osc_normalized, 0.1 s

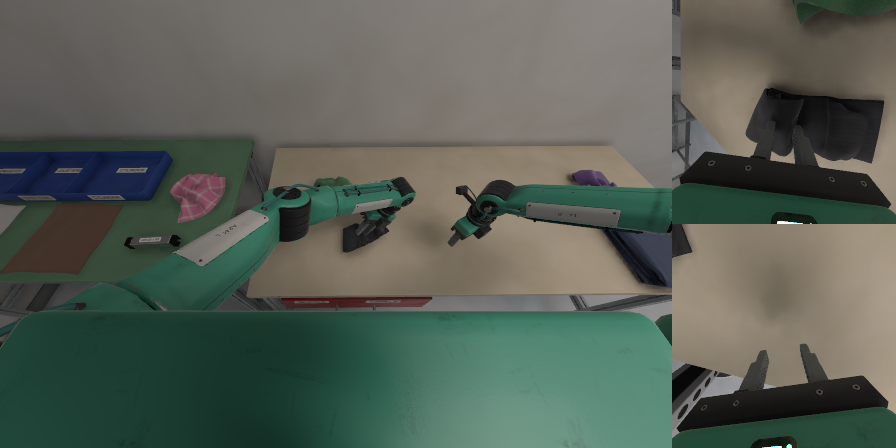R 480 -403 901, 0 0 -100, 50 -87 0, 47. L 543 -99 842, -16 48 -87, 26 -82 -50, 26. Base. Head 0 57. Camera 125 -4 1547, 54 0 -84, 0 -100 0

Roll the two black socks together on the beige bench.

[0.000, 0.000, 0.000, 0.000, 0.000, 0.000, 0.15, 0.009, -0.019, 0.024, -0.040, -0.012, 0.001, 0.47, 0.000, 0.000, 0.000, 0.000, 0.000]
